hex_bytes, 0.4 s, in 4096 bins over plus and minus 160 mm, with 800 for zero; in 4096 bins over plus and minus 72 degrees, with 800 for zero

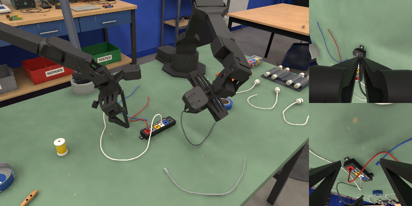R -79 415 534, 46 89 4, -17 5 98, 66. L 106 396 553, -48 80 36, 53 58 -62, 5. Camera 1268, 1 56 83, 100 -1 0

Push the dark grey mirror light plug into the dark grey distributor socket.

80080080080080080001175E7737FF818823BA5FFF
